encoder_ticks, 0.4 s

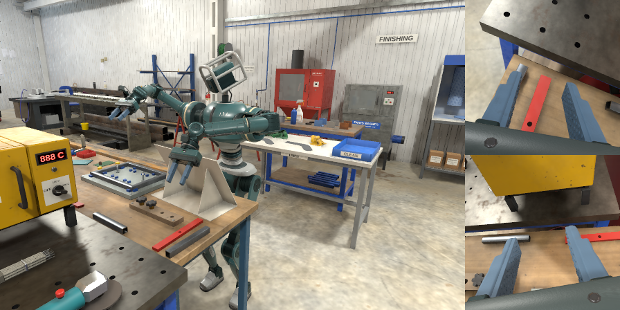R joints -21 117 36 117 -100 41 46, 533 -283 395, 84 18 -52, 21 -98 0, 49. L joints 107 44 -108 89 -117 63 68, 651 271 245, 67 15 -73, 23 -97 2, 44. Torso joints 433. Base. Camera 1287 998 619, -77 -57 -28, -60 80 2
1815,3378,2463,3379,915,2515,2569,49,3266,2544,819,3059,720,2761,2826,44,433,0,0,2048

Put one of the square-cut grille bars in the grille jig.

1815,3378,2463,3379,915,2515,2568,49,3139,2537,803,2903,756,2562,2645,44,433,0,0,2048
